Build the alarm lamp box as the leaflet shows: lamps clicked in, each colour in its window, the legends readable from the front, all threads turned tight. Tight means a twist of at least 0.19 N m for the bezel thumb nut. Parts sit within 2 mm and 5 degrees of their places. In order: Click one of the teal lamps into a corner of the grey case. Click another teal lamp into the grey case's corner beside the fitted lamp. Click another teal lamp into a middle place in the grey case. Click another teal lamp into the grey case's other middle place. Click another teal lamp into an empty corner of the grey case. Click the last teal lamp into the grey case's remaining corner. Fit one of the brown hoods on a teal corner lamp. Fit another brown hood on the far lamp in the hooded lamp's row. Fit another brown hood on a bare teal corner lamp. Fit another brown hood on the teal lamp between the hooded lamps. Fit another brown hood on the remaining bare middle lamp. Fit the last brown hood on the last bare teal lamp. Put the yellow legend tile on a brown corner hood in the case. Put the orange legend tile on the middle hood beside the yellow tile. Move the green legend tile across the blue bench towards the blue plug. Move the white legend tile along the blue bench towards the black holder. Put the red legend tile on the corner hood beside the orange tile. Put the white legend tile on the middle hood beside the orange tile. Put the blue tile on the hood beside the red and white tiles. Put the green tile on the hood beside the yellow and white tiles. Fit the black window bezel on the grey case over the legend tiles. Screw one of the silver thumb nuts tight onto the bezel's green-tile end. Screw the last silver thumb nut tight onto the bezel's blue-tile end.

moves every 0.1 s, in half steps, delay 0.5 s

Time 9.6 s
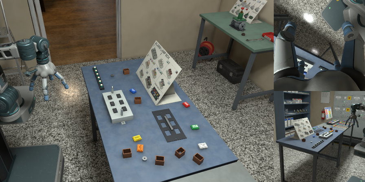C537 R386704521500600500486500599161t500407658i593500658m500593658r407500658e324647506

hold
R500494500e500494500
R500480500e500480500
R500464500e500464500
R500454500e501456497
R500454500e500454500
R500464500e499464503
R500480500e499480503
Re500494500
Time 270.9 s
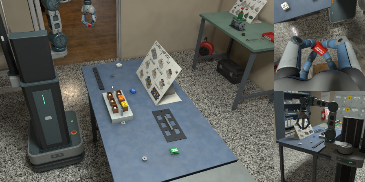C537 R410691717500600500423500564040t500472657i525500655m500531657r476500655e358636669

B451499521
B445499525
B442499529
B443499529
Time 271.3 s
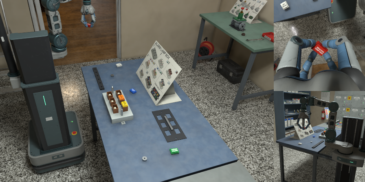C537 R409691717500600499420500560040t500472657i525500655m500531657r476500655e358636665

B449499526
B458500522
B469500514
B482501507
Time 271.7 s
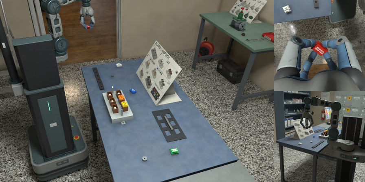C537 R410691703500600500415500552040t500472657i525500655m500531657r476500655e365636646

B492501498
B489501491
B476501485
B462502476
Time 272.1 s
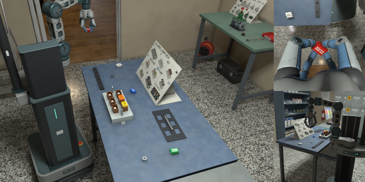C537 R413691691500600500411500545040t500472657i525500655m500531657r476500655e372636632

R505500493501502502500 B451502467
B445503463
B442503462
B443503463
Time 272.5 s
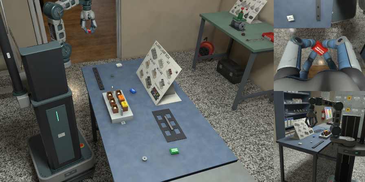C537 R416691686500600499411501545040t500472657i525500655m500531657r476500655e377636625

B447503467
R498500501 B455502472
B466502481
B479501490
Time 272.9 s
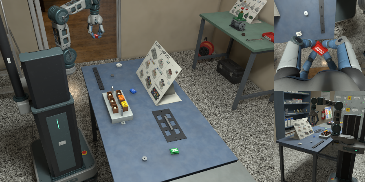C537 R437691659500600500416500555040t500472657i525500655m500531657r476500655e392636602

hold
hold
R498498505
hold
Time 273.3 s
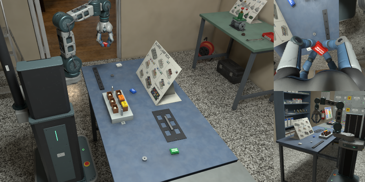C537 R454691630500600500422500563040t500472657i525500655m500531657r476500655e402636580

hold
hold
hold
hold
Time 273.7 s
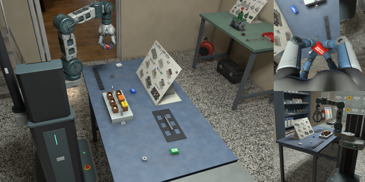C537 R455691627500600500423500563040t500472657i525500655m500531657r476500655e403636578

R507500479500508500500 B500500500
R516502455500514500500
R527504427500516500500
R532508411500518500500
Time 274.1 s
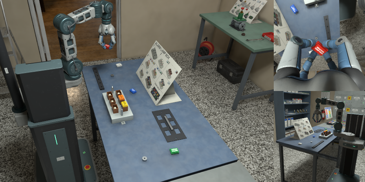C537 R455691627500600500423500563040t500472657i525500655m500531657r476500655e403636579

R534518406500518500500
R532528406500516500500
R531540412500518500500
R531550416499518498500
